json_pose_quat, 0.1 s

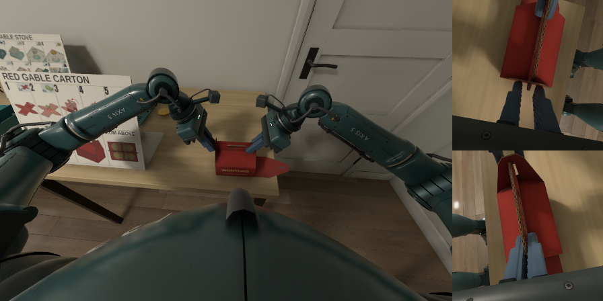R 417 -45 101, -1 58 -82, 100 1 0, 3. L 415 77 109, 2 -43 -90, -100 -2 -1, 16. Base. Head 5 50. Camera 106 6 459, 64 5 -77, 8 -100 0
{"right": {"position": [0.417, -0.045, 0.101], "rotation": [0.214, -0.669, -0.680, -0.213], "gripper": 0.003}, "left": {"position": [0.415, 0.077, 0.109], "rotation": [0.151, 0.697, -0.683, 0.160], "gripper": 0.016}, "base": [0.000, 0.000, 0.000], "head": [0.079, 0.879]}

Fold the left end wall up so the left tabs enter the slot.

{"right": {"position": [0.417, -0.045, 0.100], "rotation": [0.215, -0.668, -0.680, -0.212], "gripper": 0.005}, "left": {"position": [0.415, 0.075, 0.109], "rotation": [0.152, 0.696, -0.683, 0.161]}, "head": [0.077, 0.878]}
